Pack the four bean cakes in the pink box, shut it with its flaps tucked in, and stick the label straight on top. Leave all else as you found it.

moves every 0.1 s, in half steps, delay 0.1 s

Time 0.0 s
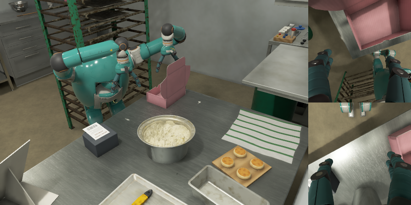C531 R454657551500600501589500545126t500425646i512574647m488574647e383610532 L514658612500600501410500456126t500575645i512426647m488426647e537629676

hold
R500496500 L500496500
R500486500e506510492 L500488500e500492498
R500474502e511512489 L500476502e500482500
R500466502498500500500e510502491 L500466502e500474498
R500458502e510490497 L498456500498500500500e500468496
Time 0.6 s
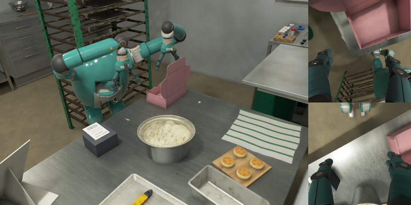C531 R454653551500600500589500545126t500425646i512574647m488574647e384612531 L514654612500600501410500456126t500575645i512426647m488426647e537628676

R500452500e508484498 L498452500e498462496
R500456500e506478500 L500458500e498458500
R500458500e504474502 L500458500e496454504
R500458500e502470504 L500456500e496452504
R500458500e502468506 L500458502500500498500e494452506
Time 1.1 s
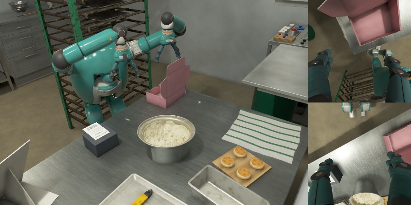C531 R454640551500600500589500545126t500425646i512574647m488574647e386606531 L513641612500600500410500456126t500575645i512426647m488426647e536617676

R500456502498500500500e502468506 L500456502e494452506
R500460502e502468506 L500460500e494452508
R500458502e500466508 L500460500498500500500e493450510
R500456500e497464510 L500456500e491446512
R500456502e497462512 L500456502e489442511
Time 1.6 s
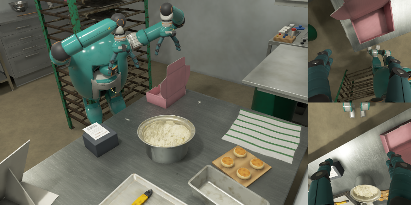C531 R454628552501600499589500545126t500425646i512574647m488574647e386597533 L513629613501600499410500456126t500575645i512426647m488426647e535603677

R498454502e497460514 L498456502e487438513
R498454500498500498500e495460516 L498454500e485432515
R500458500e495460520 L500456500e481428519
R500458500e497460524 L500456500e475422521
R500462500e499466526 L500462500e471420521
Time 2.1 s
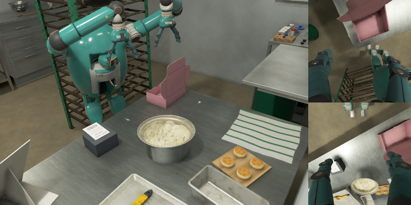C531 R454615552502600498589499545126t500425646i512574647m488574647e386586537 L513617613501600499410500456126t500575645i512426647m488426647e531585681

R500472498502500502500e499474528 L502470498e467420520
R502484496e498482530 L502482496502500500500e463418516
R504500494502500502500e503500520 L502496496504500500500e470440506
R502508496502500500500e504512506 L502506496e486474501
hold
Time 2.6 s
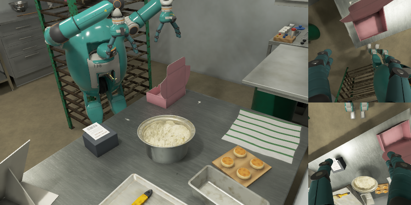C531 R454610551500600500589500545126t500425646i512574647m488574647e385579545 L513611612500600501410501456126t500575645i512426647m488426647e522564685

hold
R500492502 L500494502
R498494502500500500500
hold
L502496500
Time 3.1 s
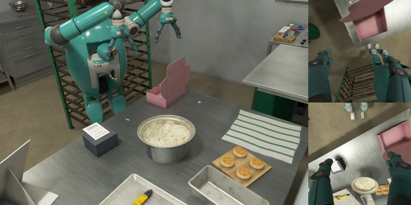C531 R454611551500600501589500545126t500425646i512574647m488574647e386581544 L514612612500600501410501456126t500575645i512426647m488426647e522564685

L506496502498496502500
L510494503496494502500
L514494503496492502500
L518494503496490504500e499504512
L522492503494486504500e499504514
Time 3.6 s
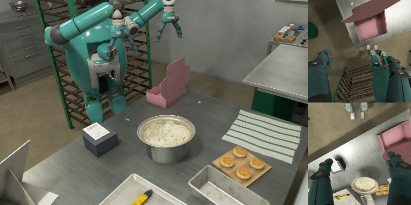C531 R454610551500600501589500545126t500425646i512574647m488574647e386581544 L516611612499600499413498451126t500575645i512426647m488426647e522565686

L524492503494484504500e503510516
L528492505492484506500e505514518
L532494506492482508500e507518518
L534494504492480508500e507520516
L536496504490478507500e507524516
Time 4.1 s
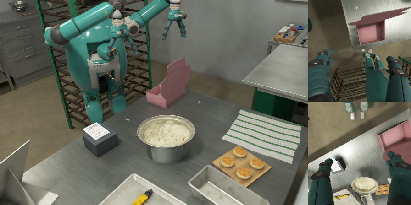C531 R454610551500600501589500545126t500425646i512574647m488574647e386581544 L524609613494599491422489439126t500575645i512426647m488426647e523568691

L538498504490476509500e511528517
L538500502489476511500e511530513
L538504500491478514500e511530511
L536510498491478516500e514532505
L536514494491478516500e516538503
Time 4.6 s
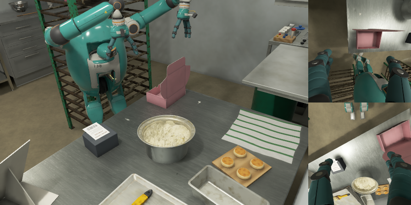C531 R454611551500600501589499545126t500425646i512574647m488574647e386581544 L534610613485597480439475425126t500575645i512426647m488426647e526575694

L535512490491478516500e520536497
L533516486493478518500e521540489
L529520475493478522500e521540483
L526528471497482520500e519534475
L520524467497484518500e517532473
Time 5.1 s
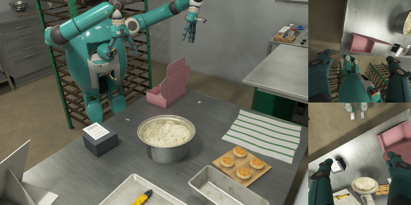C531 R454610551500600501589500545126t500425646i512574647m488574647e386581544 L542615609474591469461461417126t500575645i512426647m488426647e531586693

R500500500 L516524461499484518500e518528467
Re500502500 L510524454501486518500e516522459
L505522450503488516500e515518451
L501520446505490512500e511514450
L497518442505492510500e509508444
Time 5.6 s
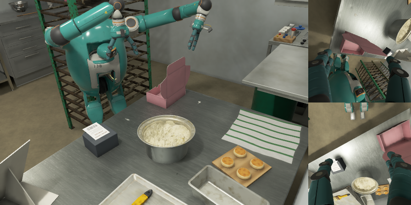C531 R454610551500600501589500545126t500425646i512574647m488574647e386582544 L545621597463587466479457412126t500575645i512426647m488426647e536594682

L491516439507492510500e507504440
L487510439508492508500e503496442
L485506439510492505500e499490440
L483498441510494501500e495482440
L481496443512494499500e493476438
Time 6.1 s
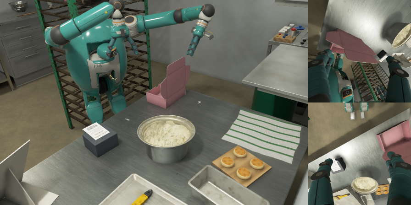C531 R454610551500600501589500545126t500425646i512574647m488574647e386581544 L542624580459587471489464408126t500575645i512426647m488426647e537594665

L485490445512492497500e489472439
L490488451512492493500e485466445
L504488460511492487500e482460451
L521496473511490481500e482464461
L541500486513490475500e482468469
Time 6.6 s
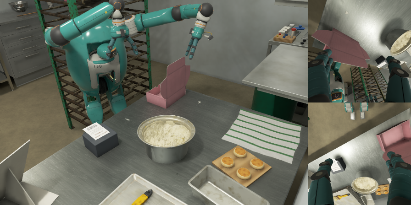C531 R454610551500600501589500545126t500425646i512574647m488574647e386582544 L541622567468592479494475403126t500575645i512426647m488426647e534585649

L558500501513490473500e483470477
L566502509511490473500e487472483
L565494513511490473500e487472487
L563490517511490473500e487476487
L561484519509492472500e488476491
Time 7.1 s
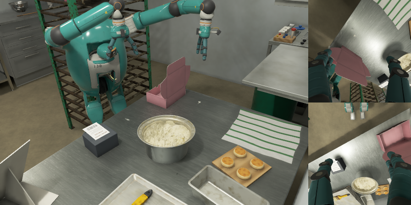C531 R454611551500600501589500545126t500425646i512574647m488574647e386582544 L558622568494599489499488401126t500575645i512426647m488426647e529577642

L557476521509492474500e488476493
L551482523511492479500e489482489
L545476520509494480500e490484493
L541472520507494480500e490482499
L533480520505494484500e494484498
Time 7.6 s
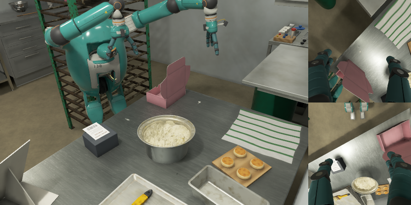C531 R454610551500600501589500545126t500425646i512574647m488574647e386582544 L573615574516599497504497400126t500575645i512426647m488426647e526571640

L525482515505496488500e494488500
L521484511505496490500e492490498
L516488507502496492500
L510490507
L504498504502500498500
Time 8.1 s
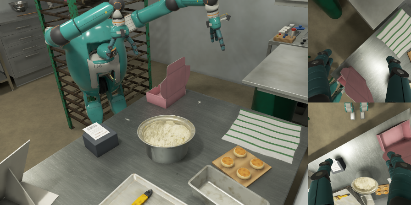C531 R454610551500600501589500545126t500425646i512574647m488574647e386582544 L579611578525597501508499400126t500575645i512426647m488426647e524568639

hold
hold
hold
B499501498
B498504495
B497508490
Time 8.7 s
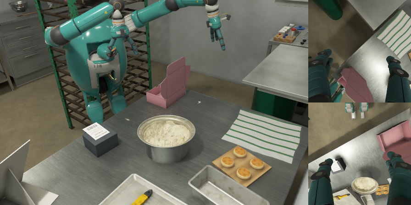C531 R454610551500600501590499544126t500425646i512574647m488574647e386582544 L579611578526597502507500400126t500575645i512426647m488426647e524568639

B496512486
B494516482
B493519478
B492521473
B491524470
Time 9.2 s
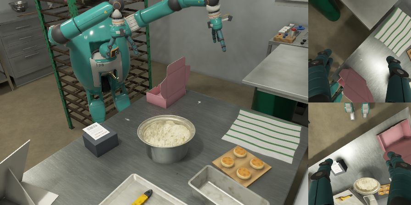C531 R454610553500600501592499539126t500425646i512574647m488574647e385582551 L580611573526597501501500400126t500575645i512426647m488426647e529568637

B490527467
B489530464
B488532461
B487534458
B487536456
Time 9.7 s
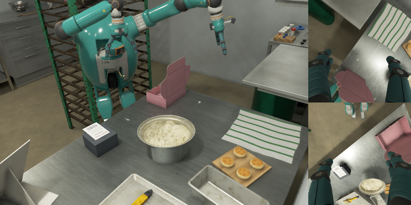C531 R453610559500600501596499527126t500425646i512574647m488574647e384582565 L581611562526597497488500401126t500575645i512426647m488426647e538568631

B487537455
B487538454
B486538454
B486539453
B486539453
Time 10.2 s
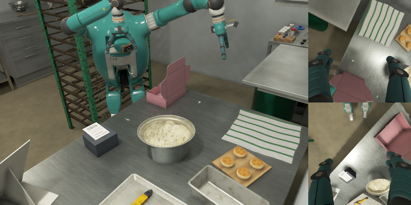C531 R453610566501600501600499509126t500425646i512574647m488574647e386582585 L579611547525597493471500404126t500575645i512426647m488426647e550568623

B487538454
B487537454
B487536456
B487535457
B488533459
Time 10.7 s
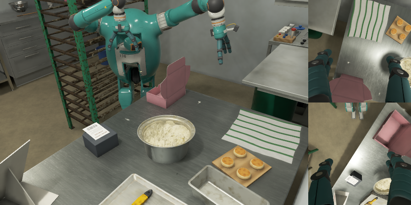C531 R454610573501600500600499492126t500425646i512574647m488574647e392582603 L575611532523597489455500411126t500575645i512426647m488426647e559568612

B489531462
B489529466
B490526468
B491523472
B493520475
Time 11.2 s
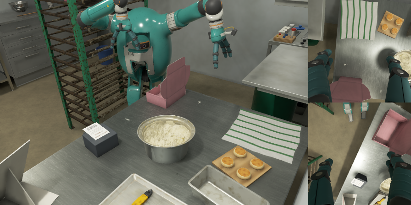C531 R456610579501600500597500478126t500425646i512574647m488574647e398582617 L570611521521597485442500418126t500575645i512426647m488426647e565568602

B494517480
B495513484
B496510488
B497506492
B499503496
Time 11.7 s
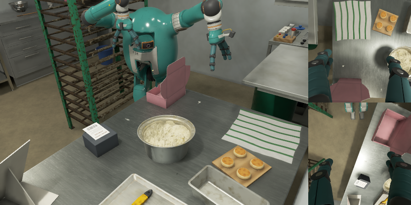C531 R457610582501600500596500470126t500425646i512574647m488574647e403582624 L567611515520597484436500423126t500575645i512426647m488426647e568568597

hold
B500501499
B499502498
B498503496
B498504495
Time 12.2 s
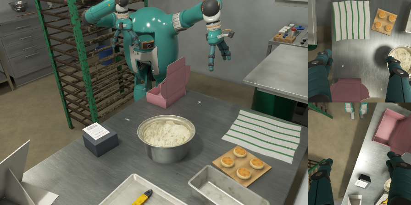C531 R457611582501600500595499469126t500425646i512574647m488574647e403582625 L566611514520597484436500423126t500575645i512426647m488426647e569568596

B498504495
B498505494
B498506493
B498507492
B497507491
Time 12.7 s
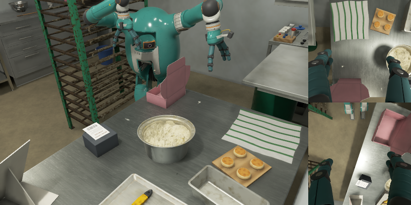C531 R457610583501600500595499467126t500425646i512574647m488574647e405582627 L565611513520597483434500425126t500575645i512426647m488426647e569568595

B497508490
B497508490
B496509489
B496509489
B496509488
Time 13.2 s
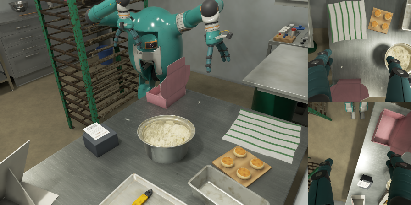C531 R458610584501600500593499464126t500425646i512574647m488574647e407582631 L563611510519597482431500427126t500575645i512426647m488426647e570568592

B496509488
B496510488
B497510488
B497510488
B496510488
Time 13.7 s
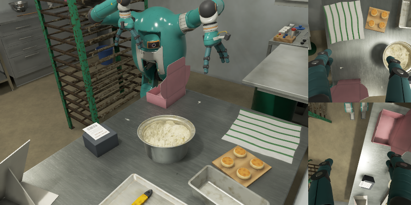C531 R459610586501600500591499460126t500425646i512574647m488574647e410582635 L560611507518597481428500431126t500575645i512426647m488426647e572568588

B496510488
B496509489
B496509489
B497509489
B497508490
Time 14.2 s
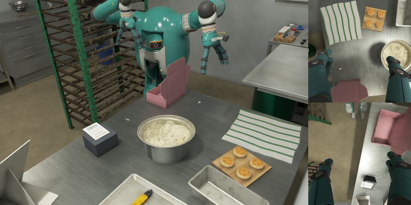C531 R461610588501600500590499455126t500425646i512574647m488574647e414582638 L558611504517597481425500434126t500575645i512426647m488426647e573568585

B497507491
B497507491
B497507491
B497506493
B498505494
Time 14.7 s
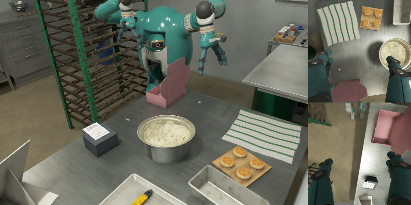C531 R461610589501600500588499452126t500425646i512574647m488574647e417582641 L555611502517597480422500437126t500575645i512426647m488426647e573568582

B499505494
B499504495
B499503497
B499502498
hold
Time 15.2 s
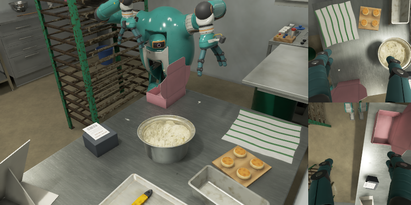C531 R462611589501600500587500450126t500425646i512574647m488574647e418582643 L554611500516597480421500438126t500575645i512426647m488426647e574568580

hold
hold
hold
hold
hold
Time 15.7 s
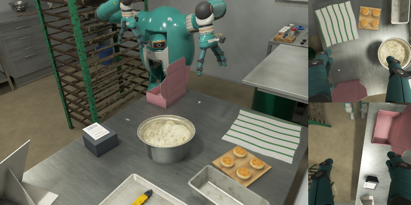C531 R462610590501600500587500450126t500425646i512574647m488574647e418582643 L554611501516597480421500438126t500575645i512426647m488426647e574568580

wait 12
B499501499
B496504494
B490510485
B483517475
B477524466
B472529460
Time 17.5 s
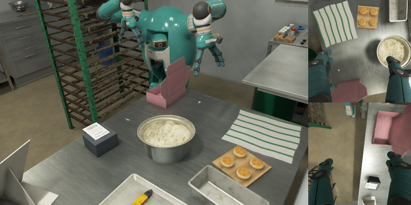C531 R463611593501600500585499447126t500425646i512574647m488574647e422582648 L551611500516597479419501442126t500575645i512426647m488426647e575568579

B469532455
B468534452
B467535451
B467535451
B469533453
